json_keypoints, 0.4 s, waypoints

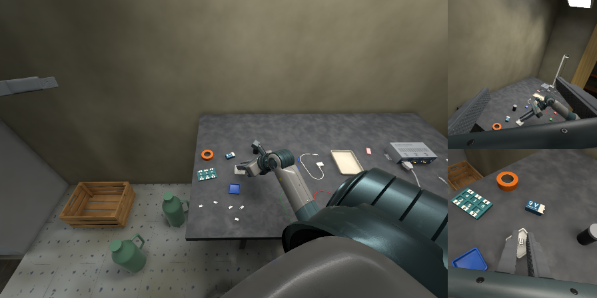R 514 -449 44, 67 5 -74, 8 -100 0, 16. L 679 29 532, -12 -99 -8, -92 8 39, 128. Camera 119 -49 743, 55 -42 -73, -60 -80 0
{"right": {"points": [434.0, -455.1, 133.1, 512.7, -431.1, 43.9, 515.3, -466.8, 43.9]}, "left": {"points": [693.6, 147.7, 541.4, 611.4, 34.8, 560.7, 747.4, 22.9, 503.6]}}

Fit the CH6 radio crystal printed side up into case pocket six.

{"right": {"points": [442.3, -455.0, 117.0, 520.9, -431.0, 27.8, 523.6, -466.7, 27.8]}, "left": {"points": [693.6, 147.8, 541.3, 611.4, 34.9, 560.6, 747.5, 23.1, 503.7]}}
